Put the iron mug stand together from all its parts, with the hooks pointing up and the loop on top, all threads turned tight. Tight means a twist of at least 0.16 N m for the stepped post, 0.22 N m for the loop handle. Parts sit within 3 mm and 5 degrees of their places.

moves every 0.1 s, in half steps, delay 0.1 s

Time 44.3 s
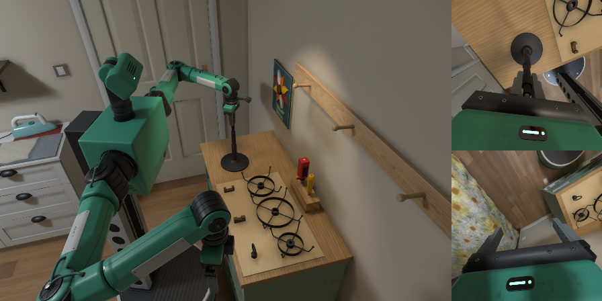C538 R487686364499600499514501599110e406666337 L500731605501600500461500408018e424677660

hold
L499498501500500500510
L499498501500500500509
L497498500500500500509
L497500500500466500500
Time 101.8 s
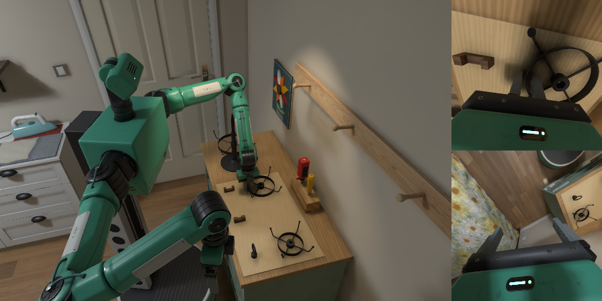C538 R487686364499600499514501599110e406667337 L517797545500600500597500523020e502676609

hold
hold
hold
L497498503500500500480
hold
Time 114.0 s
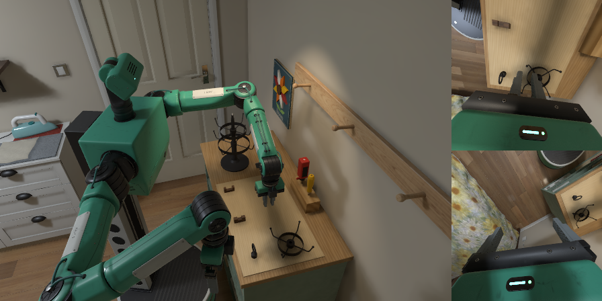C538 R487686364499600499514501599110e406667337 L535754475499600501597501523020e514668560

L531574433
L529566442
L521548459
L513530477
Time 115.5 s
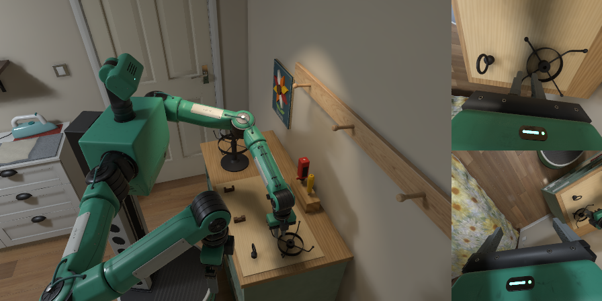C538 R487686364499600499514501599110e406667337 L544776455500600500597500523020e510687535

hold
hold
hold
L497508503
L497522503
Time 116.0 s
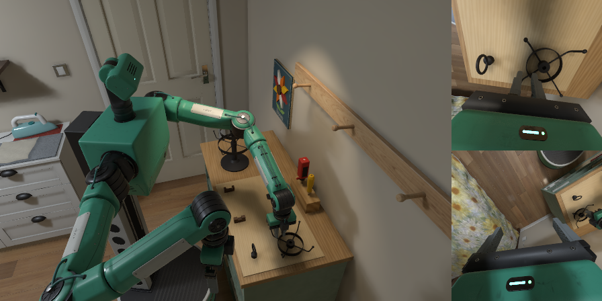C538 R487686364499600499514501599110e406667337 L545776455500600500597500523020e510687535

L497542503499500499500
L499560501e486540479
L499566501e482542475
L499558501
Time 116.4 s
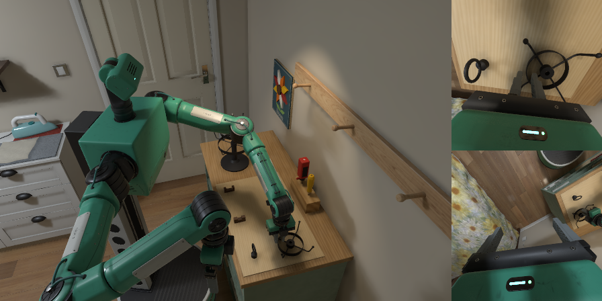C538 R487686364499600499514501599110e406667337 L545787455500600500597500523020e508693533

L497542503
L497526503
L497514503
L497510503
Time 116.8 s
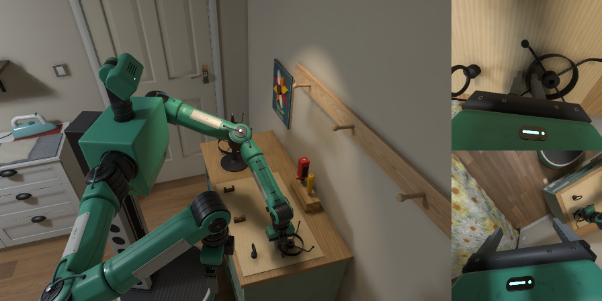C538 R487686364499600499514501599110e406667337 L545796455500600500597500523020e506700530

hold
hold
hold
hold
L497498503500500500480
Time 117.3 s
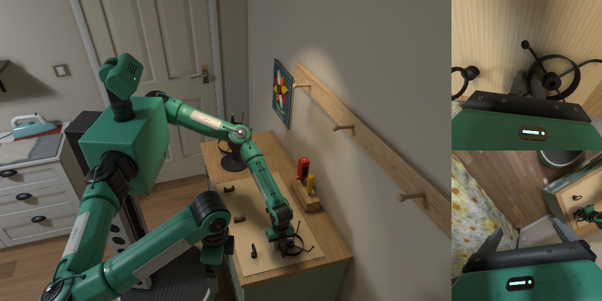C538 R487686364499600499514501599110e406667337 L545797455500600500597500523020e505701529

hold
hold
hold
L499494501
L499482501
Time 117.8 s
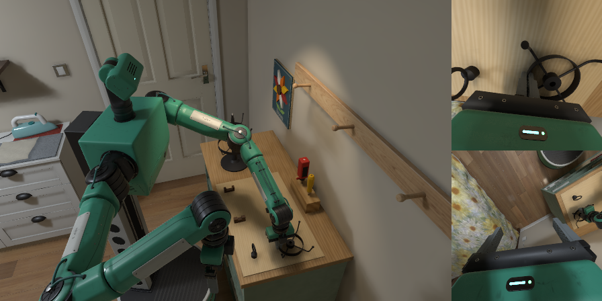C538 R487686364499600499514501599110e406667337 L545797455500600500597500523003e505701529

L497462503
L496432510e518452522
L492406520e526432534
L482402546e528426567
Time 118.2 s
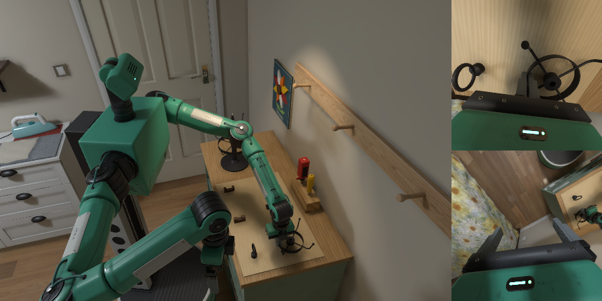C538 R488686364499600499514501599110e406667337 L544790455500600500597500523003e508695533

L471412571e527426587
L466422588
L463428597
L461434599
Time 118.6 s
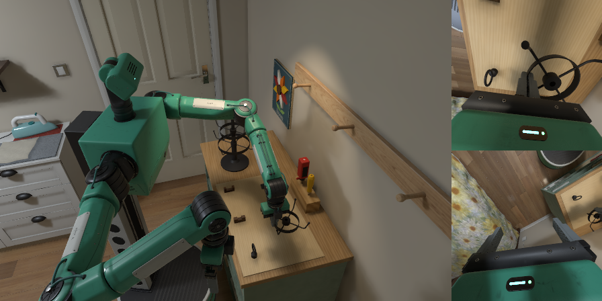C538 R487686364499600499514501599110e406667337 L539771469500600499597500523003e514678551

L459434598e496444596
L459434598e488444600
L459432598e481450601
L461434599e473454600
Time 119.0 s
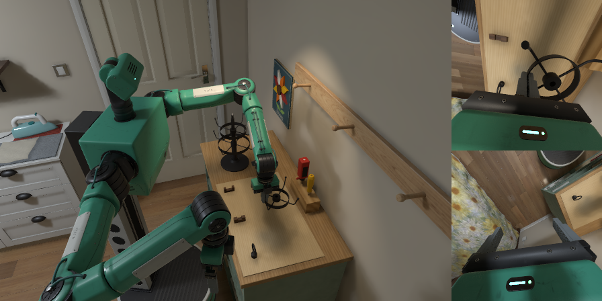C538 R487686364499600499514501599110e406667337 L531757490501600499597500523003e513666575

L461434599e466456599
L461434599e459460598
L460434597e452464597
L459436598e445470596
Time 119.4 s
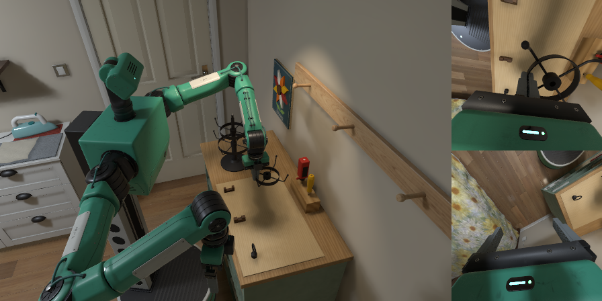C538 R487686364499600499514501599110e406667337 L522742512501600499597500523003e505656598

L461434599e436474596
L461434599e428478597
L459436598e421488596
L460434597e416496589
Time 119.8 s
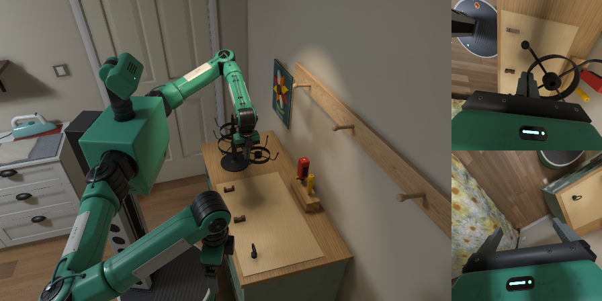C538 R487686364499600499514501599110e406667337 L514728533501600499597500523003e490650620

L462434598501500501500e410504586
L461436599e403512582
L459442601500500500500
L458452602
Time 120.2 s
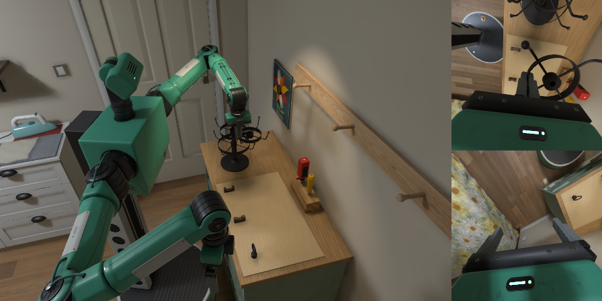C538 R487686364499600499514501599110e406667337 L505715554500600499597500523003e470651640

L457460607
L455474611
L455490611
L457502607
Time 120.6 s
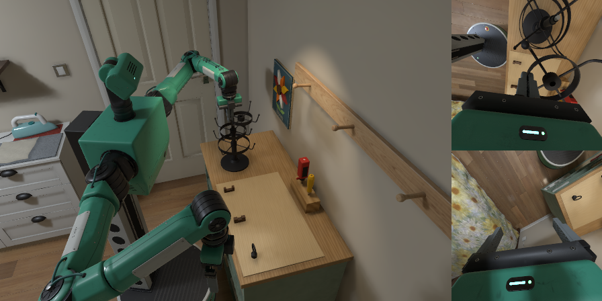C538 R487686364499600499514501599110e406667337 L496707578500600499597500523003e445664655

L460510597
L469510572
L478506548e455540502
L488502527
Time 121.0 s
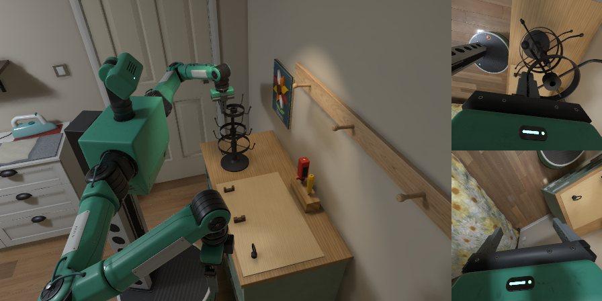C538 R487686365499600499514501599110e406667337 L488708598500600499597500523003e423680660

L495500514
L496498507
hold
hold
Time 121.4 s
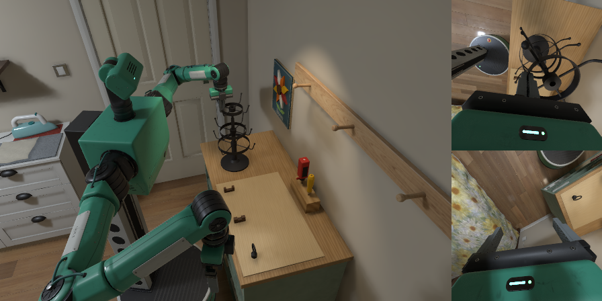C538 R488686364499600499514501599110e406667337 L487709602500600500597501523003e419683660

hold
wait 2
L497498497
hold
hold
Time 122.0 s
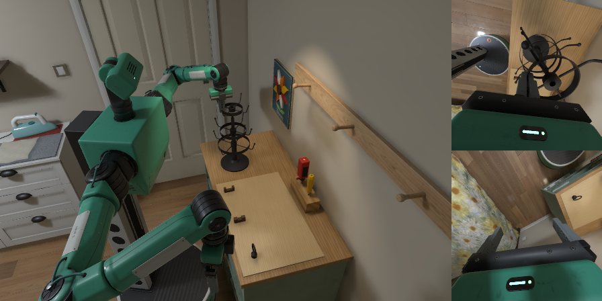C538 R487686364499600499514501599110e406667337 L486709602500600500597500523003e419683660

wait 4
L497502500501500496500
L497508500
L497514500
L497516500501500496500
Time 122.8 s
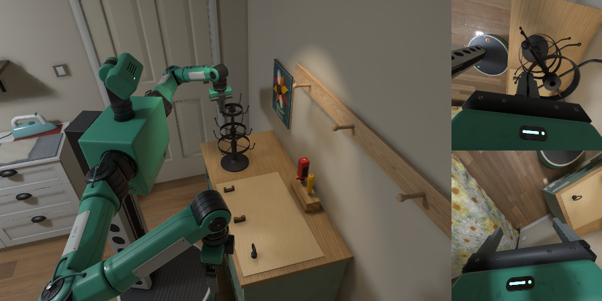C538 R487686364499600499514501599110e406667337 L486711602501600500597499523003e418684660

L497516500
L497514500
L497510500
L497506500
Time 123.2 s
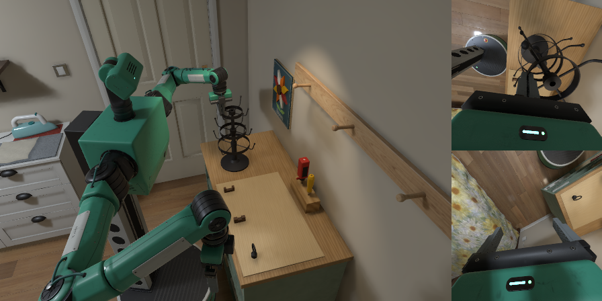C538 R487686364499600499514501599110e406667337 L486715602502600501597498523003e417685660

L499502499
hold
L500496500
L499498501
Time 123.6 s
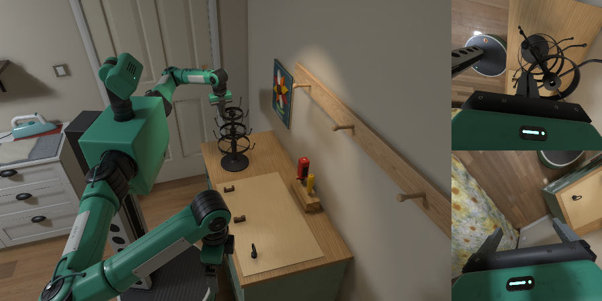C538 R487686364499600499514501599110e406667337 L486716602502600500597498523003e416685660

L496498502
L494498500
hold
L496498499
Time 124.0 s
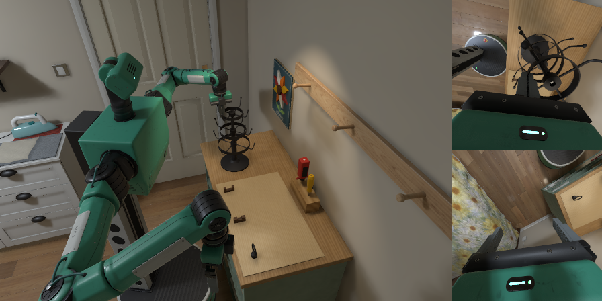C538 R487686364499600499514501599110e406667337 L486717602502600500597497523003e416685660

L499498499
L499500499
hold
L497498500
hold
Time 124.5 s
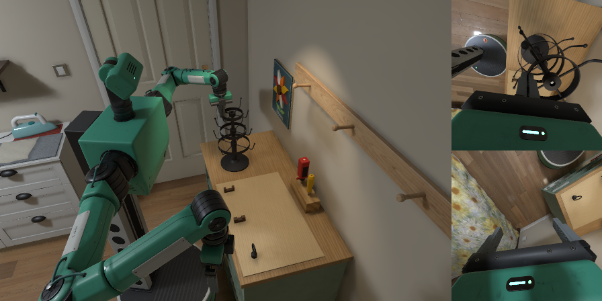C538 R487686364499600499514501599110e406667337 L486717602502600501597498523003e416685660

hold
L497504500500500500500
L497510500
L497512500
L497510500
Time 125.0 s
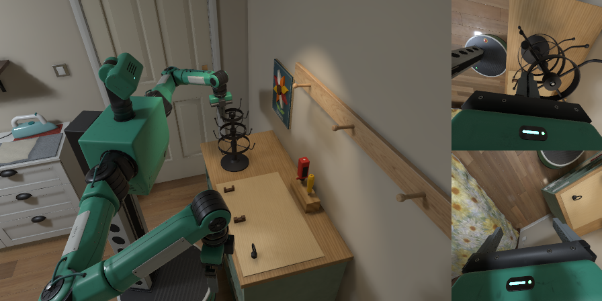C538 R487686364499600499514501599110e406667337 L486719602502600500597498523003e416685660

L497508500e501506499
L497504500
L497500500
hold
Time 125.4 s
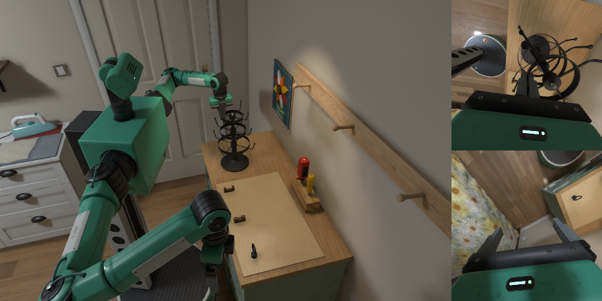C538 R487686364499600499514501599110e406667337 L486721602502600500597498523003e415686660

hold
L497500500500500500513
hold
hold
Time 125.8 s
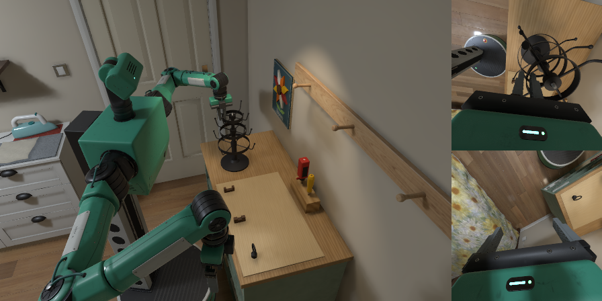C538 R487686364499600499514501599110e406667337 L486721602502600501597498523016e415686660

hold
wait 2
L499484501
L499466501
L497440500
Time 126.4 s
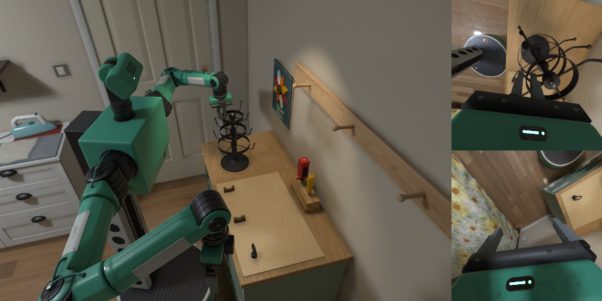C538 R487686364499600499514501599110e406667337 L486719602502600501597498523016e415686660

L499414499
L501400490
L505402474500500500522
L511438440
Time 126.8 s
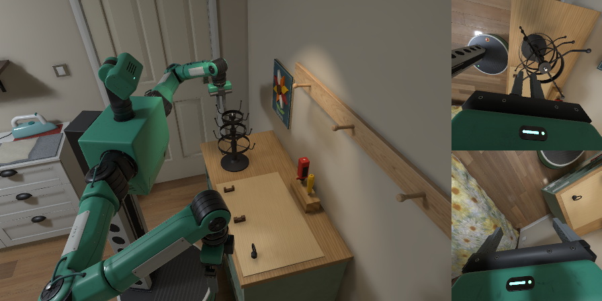C538 R487686364499600499514501599110e406667337 L487700600502600500597498523016e421681660

L517482407
L519512393500500503500e591422477
L519524390e595420467
L518526392e596422457
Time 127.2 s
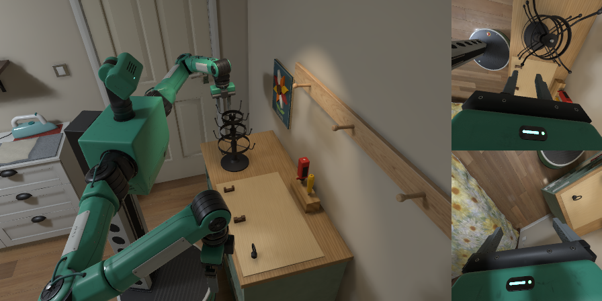C538 R488686364499600499514501599110e406667337 L491697580501600501597498523038e439666657

L516528390
L518528392
L519528390
L519530390
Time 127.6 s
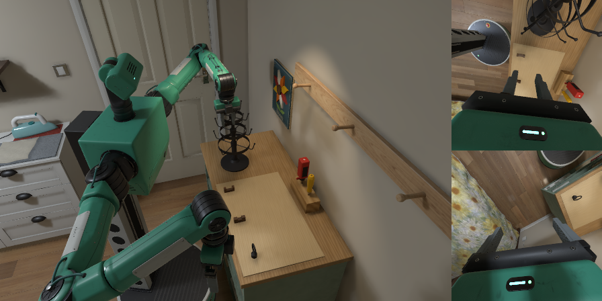C538 R487686364499600499514501599110e406667337 L495703556501600501597499523038e462650645

L521530391e598458405
L521528391e590464401
L519528393e584478396
L519534393e579490393
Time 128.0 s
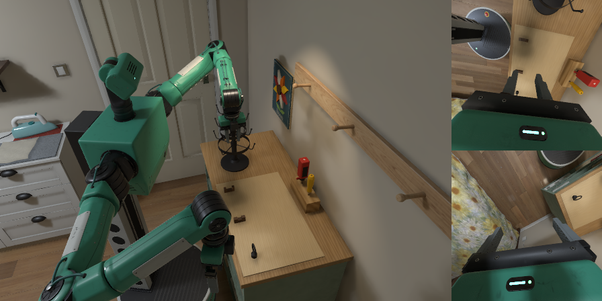C538 R487686364499600499514501599110e406667337 L500709531501600501597499523038e483640625

L519540396e571500389
L519548399e564510391
L518554403e556518394
L517562407
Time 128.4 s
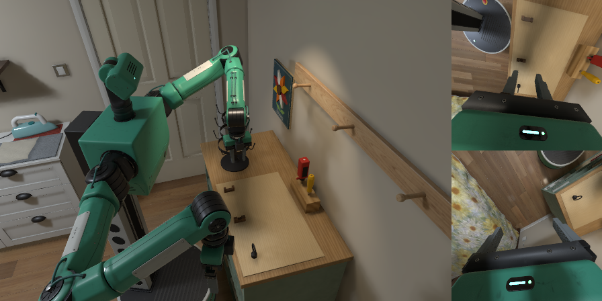C538 R487686364499600499514501599110e406667337 L505719508501600501597499523038e499639600

L516568412
L515574416
L516580420e530548405
L515582421e524554408
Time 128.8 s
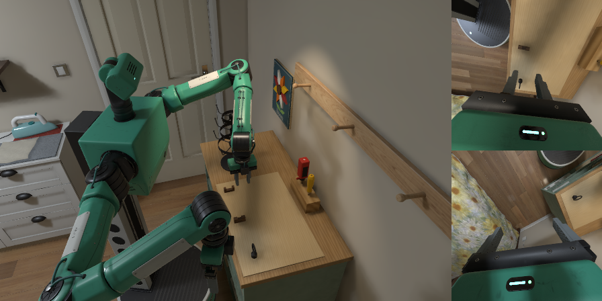C538 R487686364499600499514501599110e406667337 L509734488500600501597499523038e509647578

L515580421e519558409
L515580421e512558410
L515580421e506564411
L516580423e500570414
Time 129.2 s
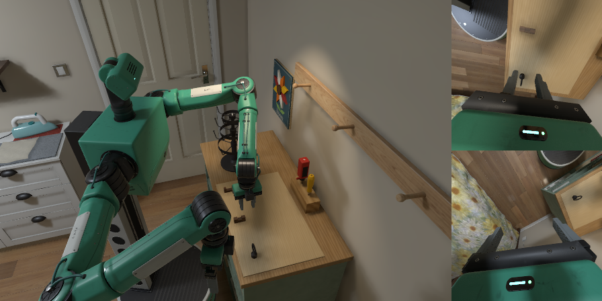C538 R487686364499600499514501599110e406667337 L512752470500600501597500523038e513659558

L516580423497500500500e493568413
L514576426
L511568434
L509548454
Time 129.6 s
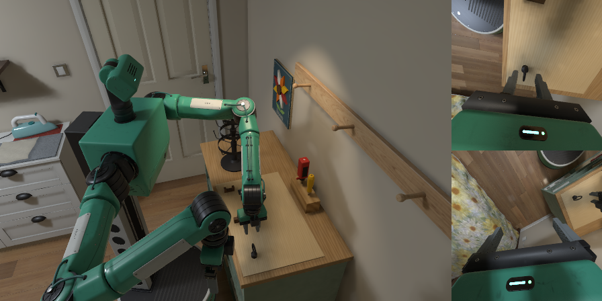C538 R487686364499600499514501599110e406668337 L516769452499600500597501523038e512673539

L506532473
L505518486
L501510493
L501504499
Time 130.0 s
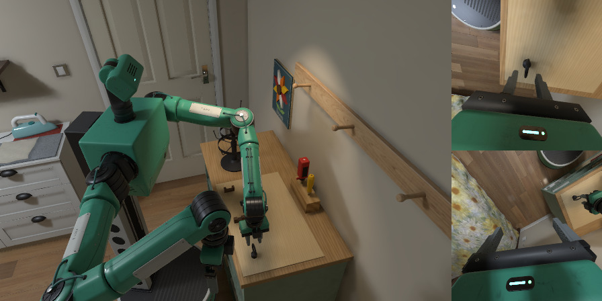C538 R487686364499600499514501599110e406667337 L517775446500600500597500523038e509681531

hold
L499498501
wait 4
L499498504
hold
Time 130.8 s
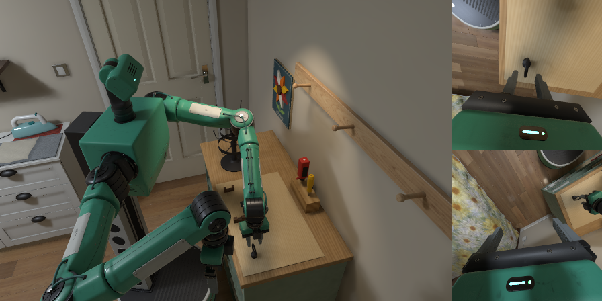C538 R487686364499600499514501599110e406667337 L517776446500600500597500523038e509682530

hold
hold
L497508503
L497522503
L497544503500502500500e491526483
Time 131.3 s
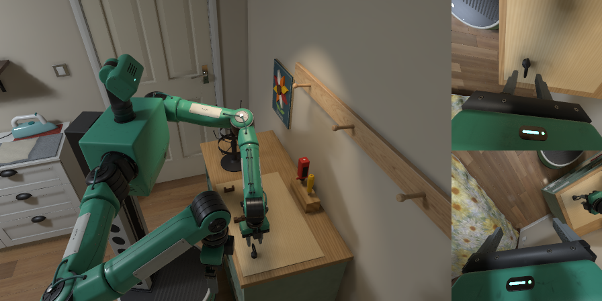C538 R487686364499600499514501599110e406667337 L517777446500600500597500523038e509682530

L497560503e488540481
L496566502e486548482
L497560503
L500542503
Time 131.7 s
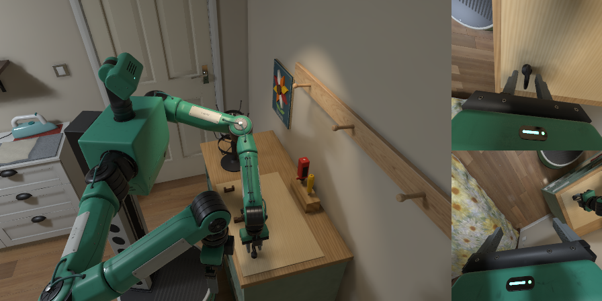C538 R487687364499600499514501599110e406667337 L517789446499600500597500522038e507690527

L499528501
L497516500
L499508501
hold
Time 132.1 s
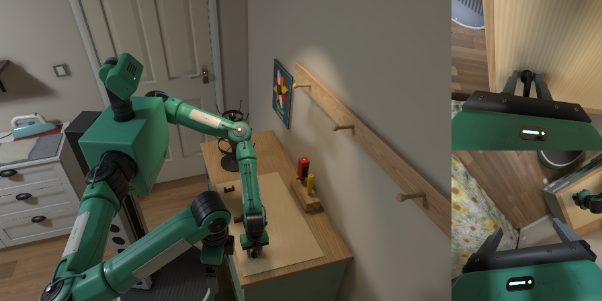C538 R487686364499600499514501599110e406667337 L517797446500600500597500522038e505695526

hold
hold
L497498503501500499462
hold
hold
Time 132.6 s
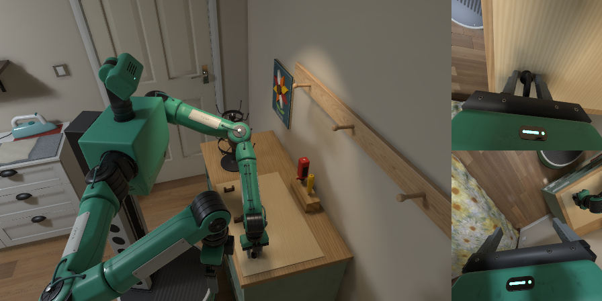C538 R487686364499600499514501599110e406667337 L517797446500600500597500523035e505696526

hold
hold
hold
L499484501
L499464501
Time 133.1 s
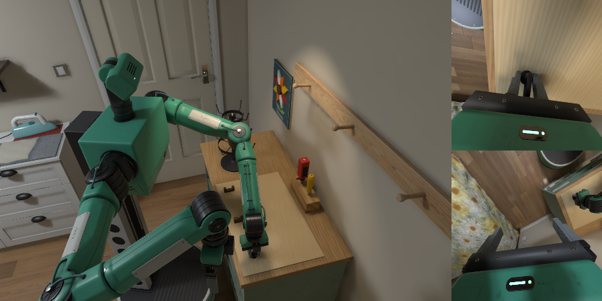C538 R487686364499600499514501599110e406667337 L517797446500600501597500522026e505696526

L500436503e512460508
L499410504e515440513
L497394506e515434519
L496390513499498501500e515434525
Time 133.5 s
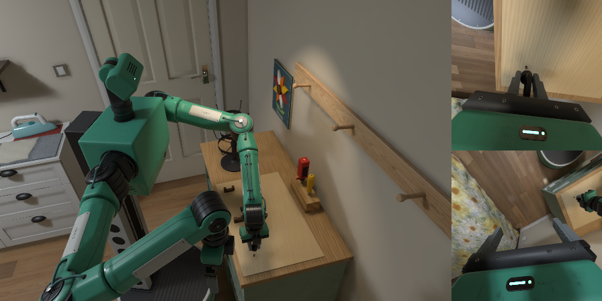C538 R487686364499600499514501599110e406667337 L517781446501600500597499522026e508686528

L495396536499490501500e518430546
L493406564501482501500e517434567
Re504500501 L491424587501478501500e515438581
L488442600500474500500e510444593
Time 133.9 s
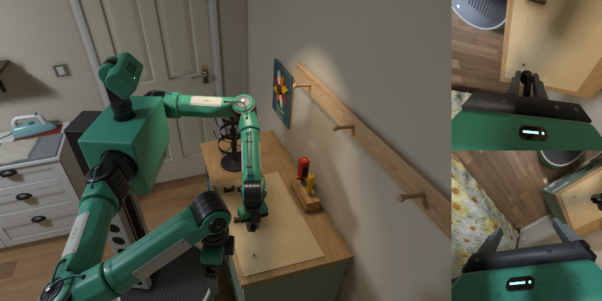C538 R487686364499600499514501599110e406666337 L516760456501600500595499531026e512670540

L485448605501472501500e504454599
L488444605501472501500e499456599
L488446605501474501500e492456601
L486446607501474501500e485460600
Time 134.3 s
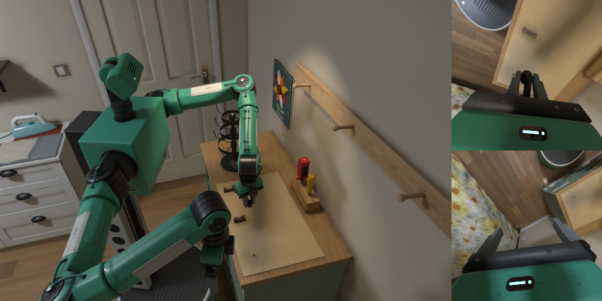C538 R487686364499600499514501599110e406667337 L514748478501600500587499550026e513658562

L485448605501472501500e478464604
L488448605500472500500e469462605
L488446605500472500500e462464604
L488446605501472501500e455470605
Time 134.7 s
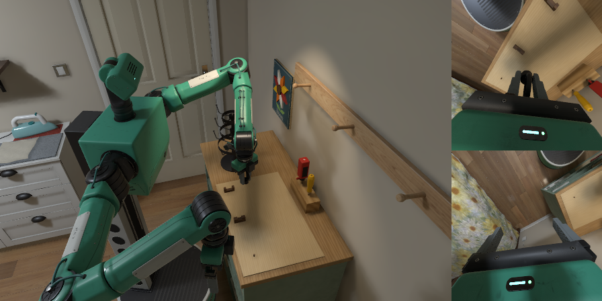C538 R487686364499600499514501599110e406667337 L511736501501600499575499567026e508648585

L486448607501472501500e448476604
L488448605501472501500e441482603
L486446604500472500500e432488604
L488446605500472500500e425494600
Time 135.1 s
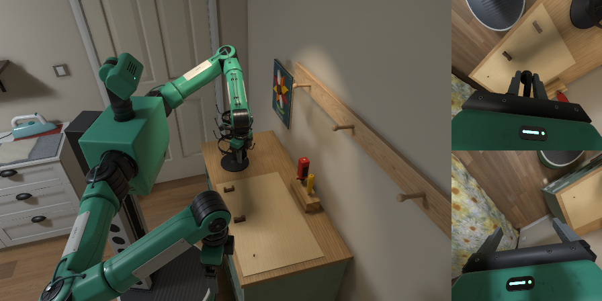C538 R487686364499600499514501599110e406667337 L509724524501600500559500581026e496642609

L488446605501474501500e421502596
L488448605501472501500e416512592
L488448605501472501500e413516583
L488446605501472501500e410524578
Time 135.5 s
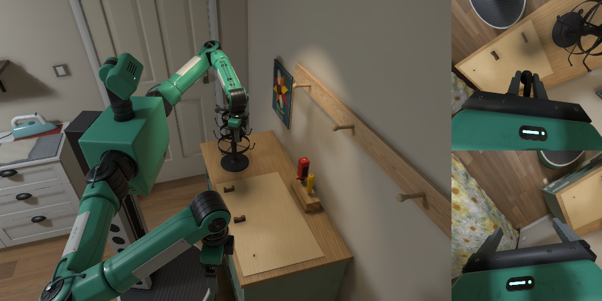C538 R487686364499600499514501599110e406667337 L506712547501600499541500591026e477643632

L486446604501472501500e411534571
L488448605501472501500e415542560
L488448605501472501500e420548552
L489448604500472500500e427552542
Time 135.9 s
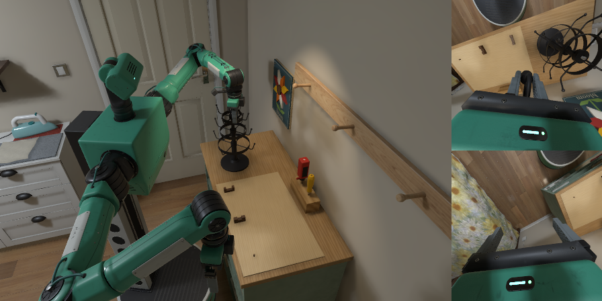C538 R487686364499600499514501599110e406667337 L503701570501600499521500598026e457651648

L489448604500472500500e431550534
L488456608501472501500
L488486605503474500500
L489522598503474500500
